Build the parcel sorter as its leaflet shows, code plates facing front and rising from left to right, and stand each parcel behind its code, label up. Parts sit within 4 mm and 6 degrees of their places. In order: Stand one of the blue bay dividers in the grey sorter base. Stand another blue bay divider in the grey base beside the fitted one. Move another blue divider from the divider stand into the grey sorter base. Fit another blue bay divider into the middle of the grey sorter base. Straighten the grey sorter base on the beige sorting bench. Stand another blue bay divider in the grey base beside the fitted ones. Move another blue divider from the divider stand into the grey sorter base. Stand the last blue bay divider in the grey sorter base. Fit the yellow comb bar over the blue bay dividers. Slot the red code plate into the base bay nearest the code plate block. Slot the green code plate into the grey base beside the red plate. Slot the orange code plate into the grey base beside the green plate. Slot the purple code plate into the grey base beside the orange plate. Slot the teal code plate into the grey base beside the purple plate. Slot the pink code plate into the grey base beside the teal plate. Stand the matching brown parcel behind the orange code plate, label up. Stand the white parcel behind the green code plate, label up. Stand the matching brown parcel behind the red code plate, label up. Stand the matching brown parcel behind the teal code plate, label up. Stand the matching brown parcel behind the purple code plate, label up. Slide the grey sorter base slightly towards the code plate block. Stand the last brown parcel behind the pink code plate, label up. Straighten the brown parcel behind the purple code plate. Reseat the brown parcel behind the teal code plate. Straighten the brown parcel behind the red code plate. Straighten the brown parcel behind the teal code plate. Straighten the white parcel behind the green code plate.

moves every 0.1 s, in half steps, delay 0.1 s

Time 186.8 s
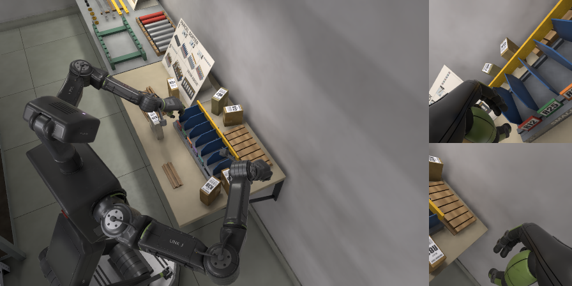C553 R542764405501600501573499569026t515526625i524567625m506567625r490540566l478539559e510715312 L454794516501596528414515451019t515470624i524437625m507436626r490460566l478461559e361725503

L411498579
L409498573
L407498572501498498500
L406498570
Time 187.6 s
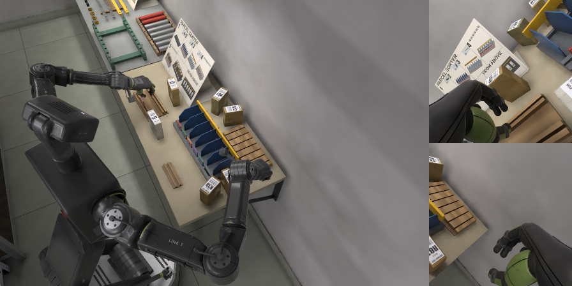C553 R542764406501600501573498569026t515526625i524567625m506567625r490540566l478539559e510715312 L414794549503596529416518449019t515470624i524437625m507436626r490460566l478461559e327725495

L443530540500498500500e486504494
L469536522
L491534505
L501520498
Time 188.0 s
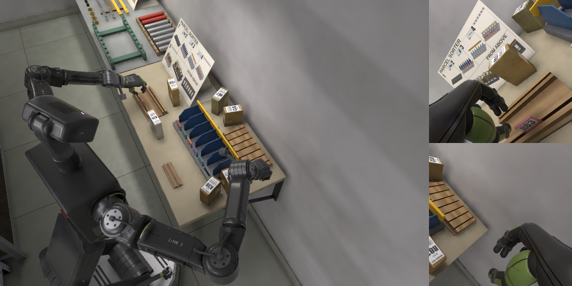C553 R542764406501600501573499569026t515526625i524567625m506567625r490540566l478539559e510715312 L406803555503596529416518448019t515470624i524437625m507436626r490460566l478461559e327726494

hold
hold
L499498496
hold
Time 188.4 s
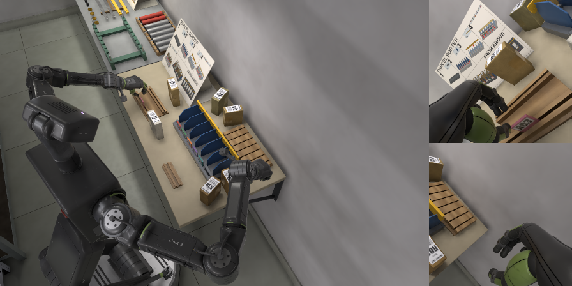C553 R542764406501600501573498569026t515526625i524567625m506567625r490540566l478539559e510715312 L406803555503596529417518448019t515470624i524437625m507436626r490460566l478461559e327726494

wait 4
L501496498
hold
hold
hold
L498522494
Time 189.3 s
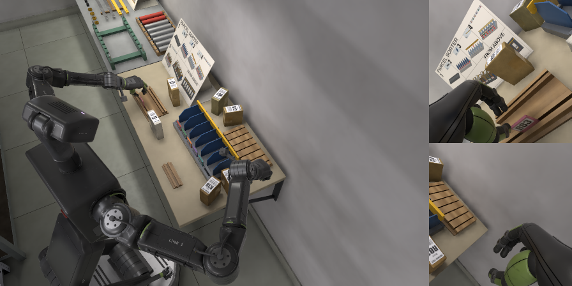C553 R542764406501600501573498569026t515526625i524567625m506567625r490540566l478539559e510715312 L407803555503596529417518448019t515470624i524437625m507436626r490460566l478461559e327726494

L498544492
L496550493
L499540496
L499522498
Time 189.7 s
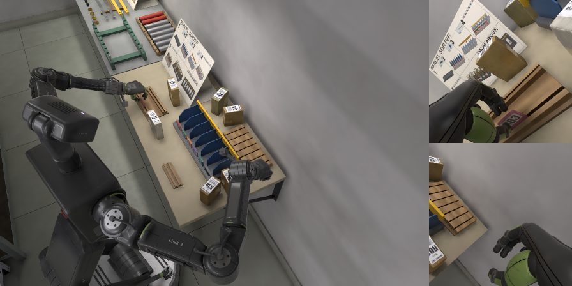C553 R542764406501600501573499569026t515526625i524567625m506567625r490540566l478539559e510715312 L406813554503596529417518448019t515470624i524437625m507436626r490460566l478461559e330730495

L499504498
hold
hold
L499498498t500496500i500503500m500506499
L499500498
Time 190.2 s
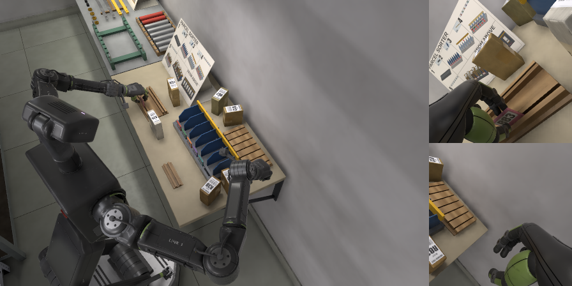C553 R542764406501600501573498569026t515526625i524567625m506567625r490540566l478539559e510715312 L406814554503596529417518448015t515468624i524438625m507439625r490460566l478461559e330731496

Lt500496500i500504500m500505500
L499500498t500496500i500504500m500504500
L499498498i500504500m500504500
Lt500496500i500504500m500505500
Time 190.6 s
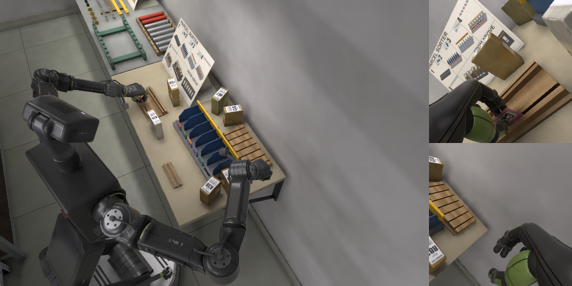C553 R542764406501600501573498569026t515526625i524567625m506567625r490540566l478539559e510715312 L407814554503596529417518448005t515464624i524443625m507444625r490460566l478461559e330731496

L499494498t500496500i500504500m500505500
L498490499t501500500i500504500m499500500
L498472499t500501500i500504500m500500499
L499446498t500498499i500501500m500503499
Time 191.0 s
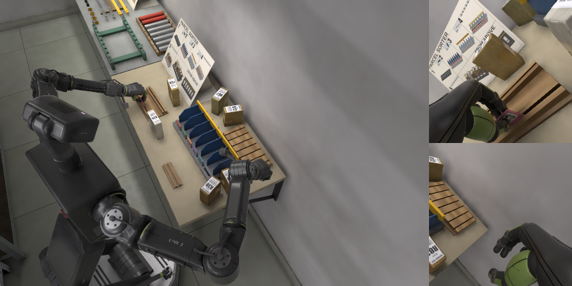C553 R542764406501600501573499569026t515526625i524567625m506567625r490540566l478539559e510715312 L406811554503596529417518448004t515464625i524446626m506445625r490460566l478461559e329730495

L507420494t500491498i499501499m500505499r500500499l500500499
L518410482t501486496i499503498m499506498r500500497l501500497
L551438453498502501500t501485495i498505498m499507497e504482505
L581474428496502501500r500500497l501499497e537490518
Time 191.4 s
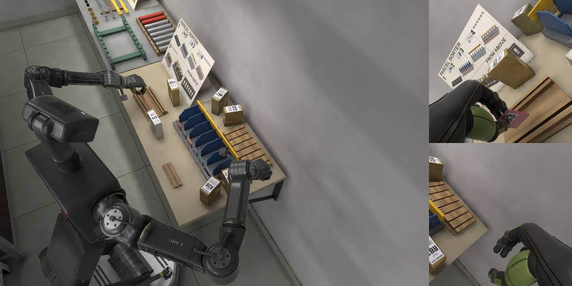C553 R542764406501600501573498569026t515526625i524567625m506567625r490540566l478539559e510715312 L414795547503596528416518449000t515461624i523445625m506447626r490460563l479461557e326725494

L596492417496500499500i499506498r500500497l501499497e556496527
L598496416496500499500t501488496i499507497m500507496r500500497e567498528
L596496417496502499500r500500497l500500498
L596496415496502499500
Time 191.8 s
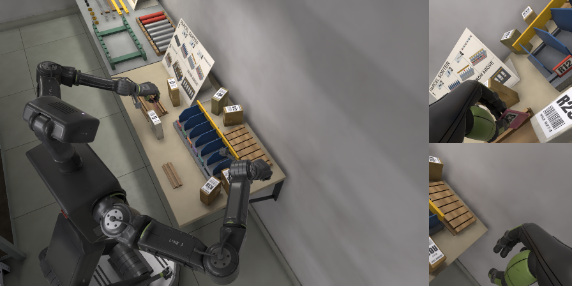C553 R542765406501600501573499569026t515526625i524567625m506567625r490540566l478539559e510716312 L433795531503597525416516449000t515462624i524446625m507447625r490460560l479460554e340725500

L594498415495500497500i499506498r500499497l500500498
L594498415495500497500e594504515
L588498411496502499500e601500509
L584496406496502499500r499499498l500499499
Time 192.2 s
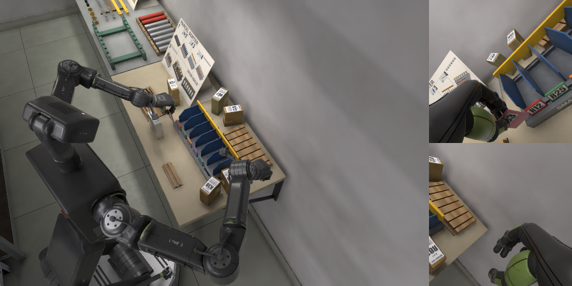C553 R542764406501600501573498569026t515526625i524567625m506567625r490540566l478539559e510715312 L454795512504598522416515449000t515462624i524446625m507447625r490459558l479460552e361726503

L574498400496502499500
L566498394496502499500e597512488
Re501498502 L561498390495500497500r500498499l500499499e597510481
L559498390495500497500e597512475
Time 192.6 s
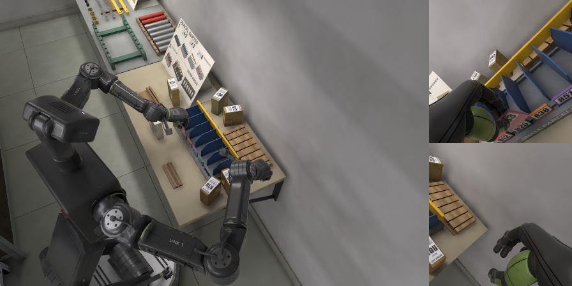C553 R542765406501600501573499569026t515526625i524567625m506567625r490540566l478539559e510715312 L472796485505598518415513448000t515462624i524446625m507447625r490457556l478459551e382728501

L556502389496502499500e598518466
L559494390496502499500e595512461
L559498390494502500500e598512450
L557502391e593514443
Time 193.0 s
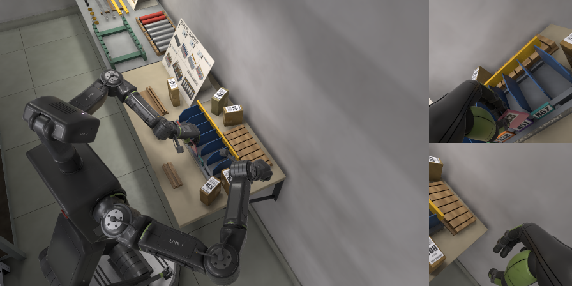C553 R542765405501600501573499569026t515526625i524567625m506567625r490540566l478539559e510715312 L484796464505599514415511449000t515462624i524446625m507447625r490457556l478458550e403731492

L550510403495500497500e577524443
L539520421e560528449
L520532456e534526467
L503536489
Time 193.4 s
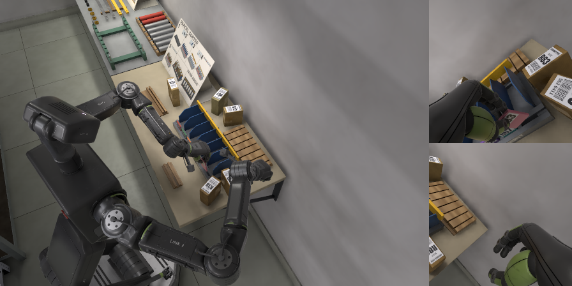C553 R543765405501600501573499569026t515526625i524567625m506567625r490540566l478539559e510715312 L493800447505599512415511449000t515462624i524446625m507447625r490457556l478458550e417736481

L496524501
hold
hold
hold
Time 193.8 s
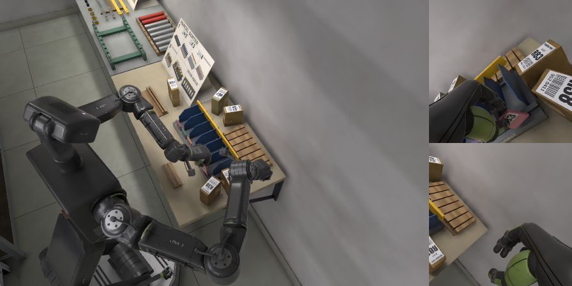C553 R542764406501600501573498569026t515526625i524567625m506567625r490540566l478539559e510715312 L493804447505599512415511449000t515462624i524446625m507447625r490457556l478458550e417738481

hold
hold
hold
L495498504
hold
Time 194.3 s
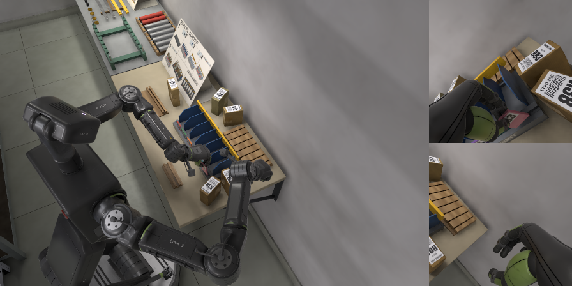C553 R542765405501600501573498569026t515526625i524567625m506567625r490540566l478539559e510715312 L493804447506599512415511449000t515462624i524446625m507447625r490457556l478458550e416738481

hold
hold
L506496505501504504500
L512496507504508505500
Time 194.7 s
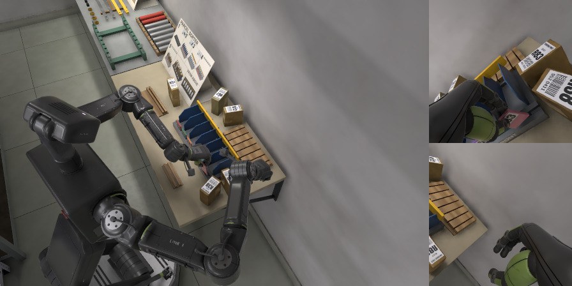C553 R542764405501600501573498569026t515526625i524567625m506567625r490540566l478539559e510715312 L494803448504599513414510451000t515462624i524446625m507447625r490457556l478458550e417738481

L510500505503506503500
L503506503
L501508502
L503510503
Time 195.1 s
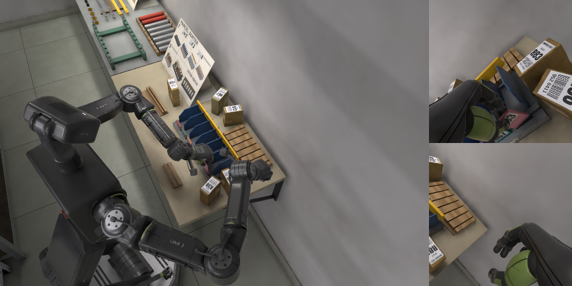C553 R542765405501600501573498569026t515526625i524567625m506567625r490540566l478539559e510715312 L496805449503599513413509452000t515462624i524446625m507447625r490457556l478458550e417738480

L501510502
L499508502
L497506505
L495504506
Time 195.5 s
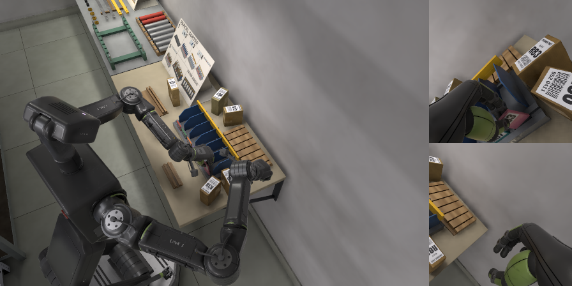C553 R542765405501600501573498569026t515526625i524567625m506567625r490540566l478539559e510715312 L496807449503599513413509452000t515462624i524446625m507447625r490457556l478458550e417740480

L496508499505500503500t500488496i499505498m499508496
L500512492512502507500
L506520484522504512500
L507522481527504515500
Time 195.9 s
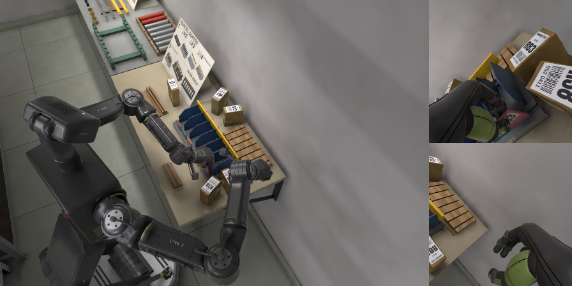C553 R542764405501600501573498569026t515526625i524567625m506567625r490540566l478539559e510715312 L497811448496597525411508455000t515462624i524446625m507447625r490457556l478458550e422741475

L502514487519502509500
hold
L496498501500500500500
hold
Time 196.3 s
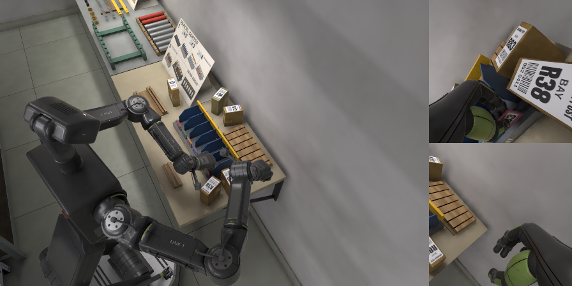C553 R542765405501600501573498569026t515526625i524567625m506567625r490540566l478539559e510715312 L497813447494595531411508456000t515462624i524446625m507447625r490457556l478458550e425742471

Lt500491497i499504499m499506497
L499496498t500497499i500501500m500502499e498510499
Lt500501500i500499500m500499500e496516499
L496496501t500503500i500497500m500497500e496516499
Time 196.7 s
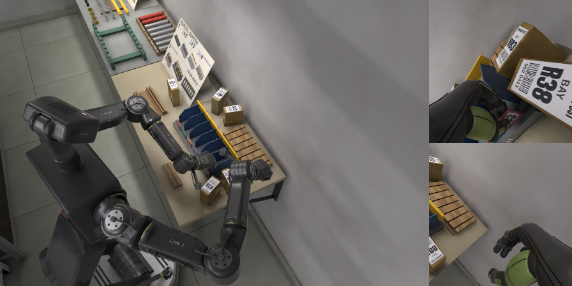C553 R542765405501600501573498569026t515526625i524567625m506567625r490540566l478539559e510715312 L497813447494595530411508456003t515464625i524445625m507446626r490457556l478458550e424743471

L496494501t500505500i500495500m500495500e498514499
L496490501t500509500i500491500m500490500r500502504l500501503e498506501
L496484499t500505500i500493500m500492500
L496466499m499495500r500502507l501502506
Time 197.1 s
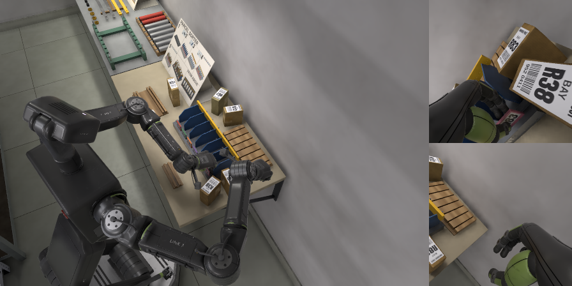C553 R542765405501600501573499569026t515526625i524567625m506567625r490540566l478539559e510715312 L497811447494595530411508456018t515471625i524437625m507437625r490459559l478459553e423744471

L496456499r500500504l501501503
L498468499i499500500r500500502
L498488499r500500502l500500502
hold
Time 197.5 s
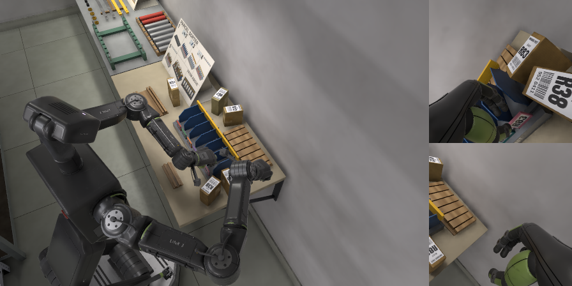C553 R542764405501600501573498569026t515526625i524567625m506567625r490540566l478539559e510715312 L496805446494595530410508456019t515470624i523436625m506436625r490459563l478461557e423741473

Lr500500502
Lr500500502l500500502
L498480501t500509500i500491500m500491500
L498436501t500521500i500479500m500479500r500501501
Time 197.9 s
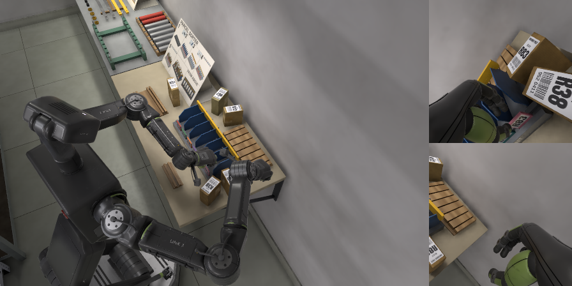C553 R542765405501600501573499569026t515526625i524567625m506567625r490540566l478539559e510715312 L497802446494595530410508456029t515475625i523431625m506431626r490459566l478461559e423741473

L498410494498510501500t500523500i500477500m500478500l501500501e498450515
L499424475492532500500e487454525
L501452462486548502500e481470527
L503478455484556503500e478486525
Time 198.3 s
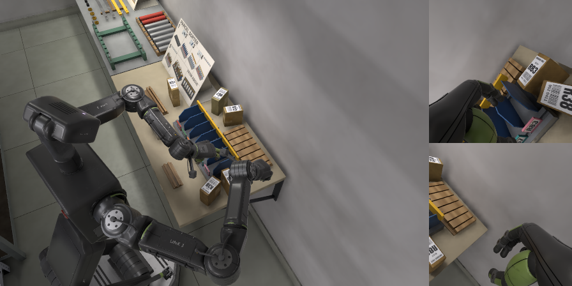C553 R542765405501600501573499569026t515526625i524567625m506567625r490540566l478539559e510715312 L498787440501597524402505481067t515495625i523412625m506412625r490460566l479461560e421732478

L505492453484560503500
L505496453483560505500
L505500453483560507500
L507500454484560509500
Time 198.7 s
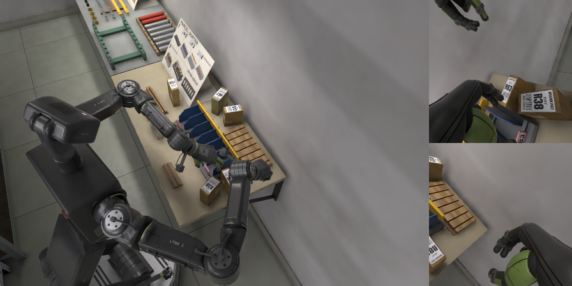C553 R542764405501600501573498569026t515526625i524567625m506567625r490540566l478539559e510715312 L499787430504599512402502521068t515495625i523412625m506412625r490460566l479461560e418731481

L506500457486558508500
L506500458488552508500
L504504465490544507500
L502516479493528504500
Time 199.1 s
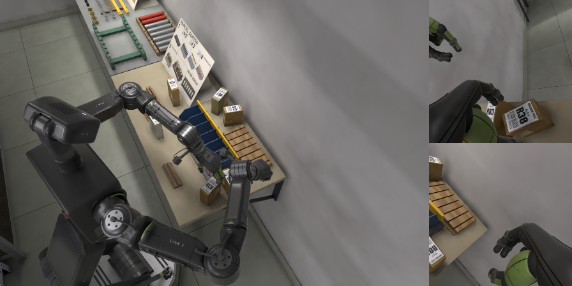C553 R542765405501600501573498569026t515526625i524567625m506567625r490540566l478539559e510715312 L501788420501600501420500559068t515495625i523412625m506412625r490460566l479461560e420734478

L497522490496512501500
L495514497
hold
hold
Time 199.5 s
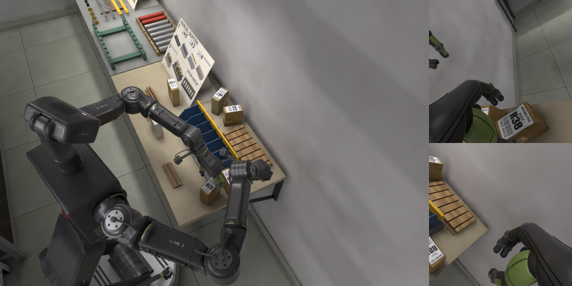C553 R542764405501600501573498569026t515526625i524567625m506567625r490540566l478539559e510715312 L501791419500600500421500562068t515495625i523412625m506412625r490460566l479461560e421737477

hold
L498514501
L496530499500502500500
L496540499
L496540501
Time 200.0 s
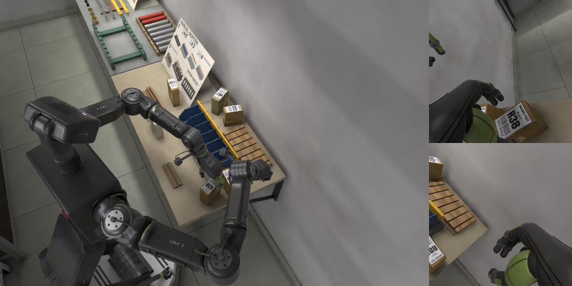C553 R542765405501600501573498569026t515526625i524567625m506567625r490540566l478539559e510715312 L501797419500600500422500562068t515495625i523412625m506412625r490460566l479461560e421740476

L496534499e500516494
L496526499e502510493
L498514499
hold
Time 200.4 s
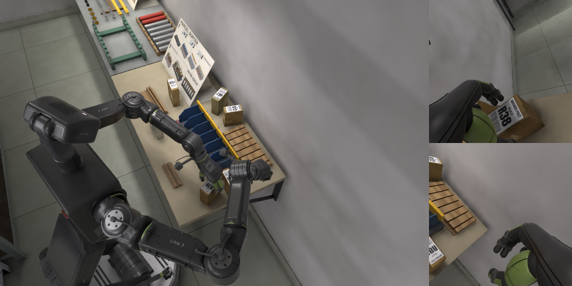C553 R542764405501600501573498569026t515526625i524567625m506567625r490540566l478539559e510715312 L501803419500600500422500562068t515495625i523412625m506412625r490460566l479461560e421743475

hold
L496496501
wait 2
Lt500495500i500505500m500505500
hold
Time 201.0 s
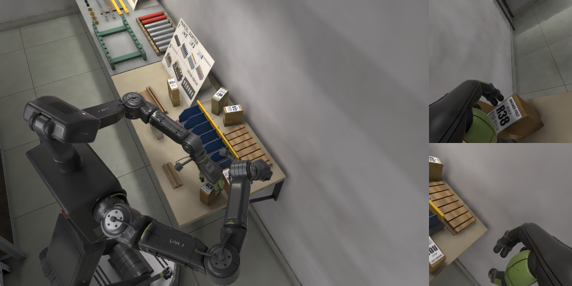C553 R542765405501600501573498569026t515526625i524567625m506567625r490540566l478539559e510715312 L501803419500600500422500562063t515493625i523414625m506415625r490460566l479461560e420743475

Li500505500m500505500
Lt500496500i500505500m500505500
Lt500496500i500505500m500505500
Lt500496500i500505500m500505500
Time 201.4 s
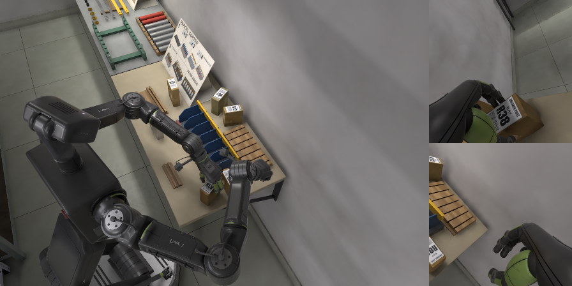C553 R542765405501600501573498569026t515526625i524567625m506567625r490540566l478539559e510715312 L501803419500600500422500562052t515488625i523420625m506421626r490460566l479461560e420743475

Lt500496500i500505500m500505500
Lt500496500i500505500m500505500
Lt500496500i500505500m500500499
Lt499500500i500501500m500501500
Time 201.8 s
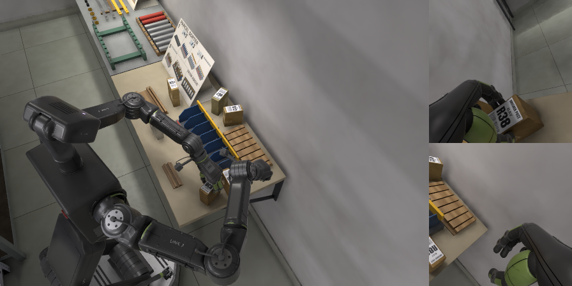C553 R542765405501600501573498569026t515526625i524567625m506567625r490540566l478539559e510715312 L501803419500600500422500562046t515485625i524424626m506424625r490460566l479461560e420743475

Lt500495499i500502499m500503499l500500499
Lt501489498i500505499m500507499r500500497l500500497
Lt501485498i499507499m500508498
Lr500500497l501500497
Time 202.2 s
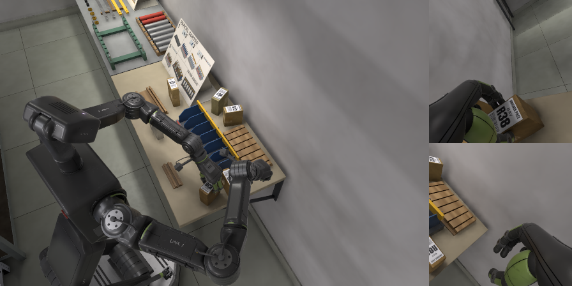C553 R542765405501600501573498569026t515526625i524567625m506567625r490540566l478539559e510715312 L501803419500600500422500562043t515483624i524425625m506425625r490460564l479461557e420743475

L496484501500498500500t501486498i499508499m500508498r500500497l501499498
L497462503500494500500l501499498
L497440511500480500500r500500497l500500498
L494428523500460500500r500500497l500500498
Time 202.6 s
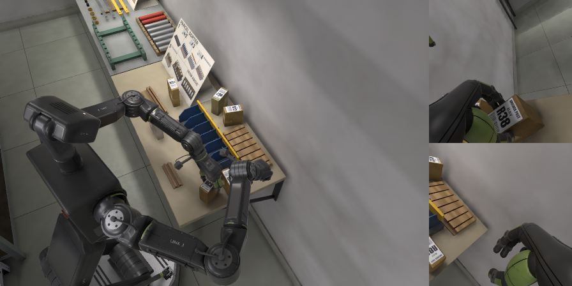C553 R542765405501600501573499569026t515526625i524567625m506567625r490540566l478539559e510715312 L501795421500600500415500553043t515483624i523425625m506425625r490460560l479460554e420739477

L493422531500444500500
L491418534500436500500r500499498l500499498e491444517
L491418534500434500500e497440509
L493420533500434500500e504446499
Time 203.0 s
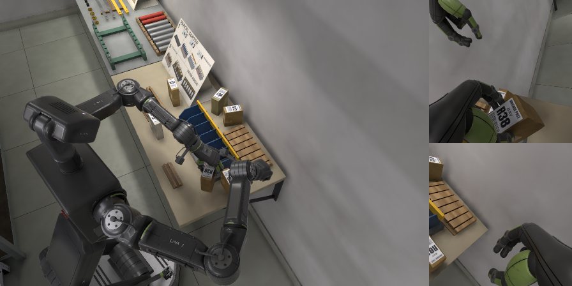C553 R542765405501600501573499569026t515526625i524567625m506567625r490540566l478539559e510715312 L499778429500600500400500508043t515483624i523425625m506425625r490459558l479459552e418727481

L493420533500436500500r499499499l500499499e505448494
L493418533500436500500e507446489
L491428538500434500500e510452484
L490438545500434500500r500499499l500500499e508458485
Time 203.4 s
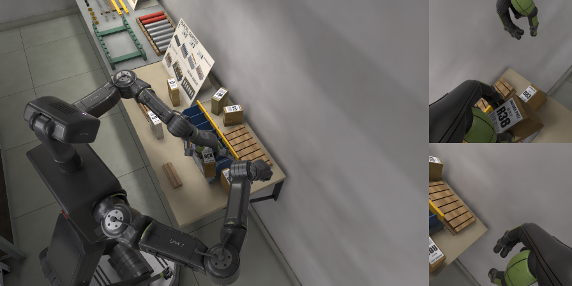C553 R542765405501600501573499569026t515526625i524567625m506567625r490540566l478539559e510715312 L498762437500600500409500459043t515483624i523425625m506425625r490459557l478458552e419715480

L488454556500434500500e507470488
L485472567500436500500e504482493
L486486577500436500500e503488495
L483494582500434500500e499492498
